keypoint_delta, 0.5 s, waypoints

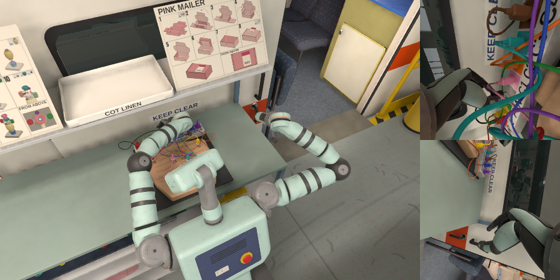R 236 917 896, 34 73 60, -85 -3 52, 16, tips 12 19 104, 13 59 105, 6 37 62. L -269 1004 893, -63 75 -22, 35 2 -94, 2, tips 15 -28 104, 14 -49 105, 5 -38 53. Base. Camera 1096, -1 76 65, 100 2 0

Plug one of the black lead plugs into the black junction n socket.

R500500500504501498496500503t500500500i500500500m500500500 L501514504496494496500496488t501489496i501510496m500500500 B500500500
